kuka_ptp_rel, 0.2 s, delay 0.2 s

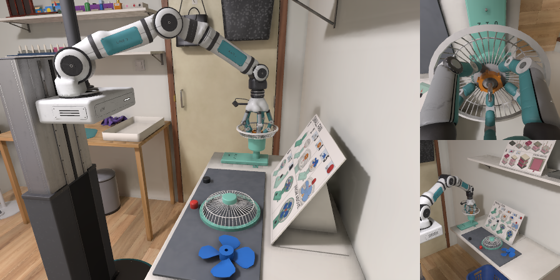R joints -24 62 61 0 57 -4, 694 281 1052, 0 0 -100, 88 48 0, 58, tips 0 -37 147, 35 -11 147, 22 30 146, -21 30 147, -35 -11 147. Torso joints 900. Base. Camera 683 -852 1405, -17 93 -33, 99 16 -3

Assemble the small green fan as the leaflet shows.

PTP_REL {A1 -0.04, A2 -0.02, A3 -0.06, A4 -0.01, A5 0.05, A6 -22.26}
GRIP(57.4)
